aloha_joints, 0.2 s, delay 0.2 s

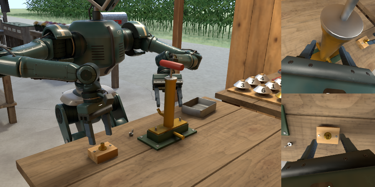R joints 89 62 -94 108 -98 76 -148, 472 -282 924, 18 5 -98, 27 -96 0, 70. L joints 69 32 -74 113 40 -61 45, 519 -11 987, 62 -49 -62, -62 -78 -1, 70. Torso joints 382. Base. Camera 1146 -706 1338, -71 63 -32, 66 75 1
[1.209, 0.551, -1.298, 1.973, 0.705, -1.069, 0.790, 0.64, 1.549, 1.086, -1.636, 1.891, -1.709, 1.330, -2.588, 0.64, 0.382, 0.000, 0.000, 0.000]

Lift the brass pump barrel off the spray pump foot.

[1.209, 0.545, -1.298, 1.964, 0.705, -1.065, 0.787, 0.64, 1.545, 1.085, -1.639, 1.894, -1.717, 1.325, -2.583, 0.64, 0.382, 0.000, 0.000, 0.001]
